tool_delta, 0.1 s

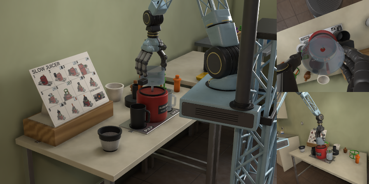R 78 669 2147, 0 100 -1, -82 0 -57, 125, tips 0 -75 176, 30 66 179, 0 73 178, -30 67 179. Base. Camera 957, 0 35 94, 100 0 0

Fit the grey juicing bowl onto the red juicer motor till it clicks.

R501501504500500500486t500541499i500481500m500472501r500479500
